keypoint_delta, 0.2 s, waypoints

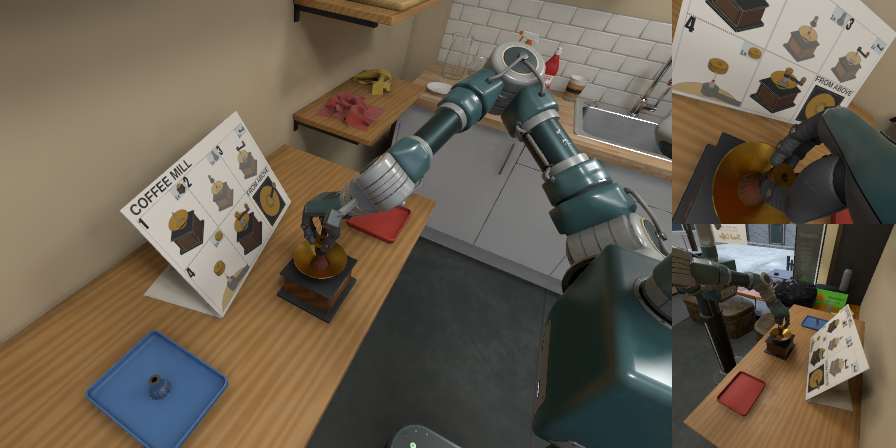R 12 505 490, -1 100 0, -77 0 64, 18, tips 21 31 124, 23 61 125, 6 66 126, -10 41 58, -21 40 53. Base. Camera 675, 6 68 73, 100 -9 0

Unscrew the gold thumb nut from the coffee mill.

R504500504497500525501499475t488509497i499494498m500490497r500500499l500501499 B500500499
